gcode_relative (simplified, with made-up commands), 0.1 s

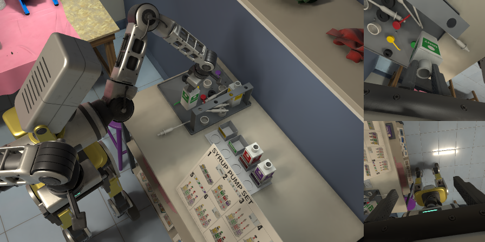R 340 -25 587, 0 0 -100, 0 -100 0, 110. L 18 586 209, -25 -6 -97, 24 -97 0, 26. Base. Camera 642 -20 1302, -40 36 -84, 62 78 4

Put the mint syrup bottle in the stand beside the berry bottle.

T2 G91 G1 X13.9 Y4.8 Z20.8 A-0.1 B2.5 C-0.7 S0.2
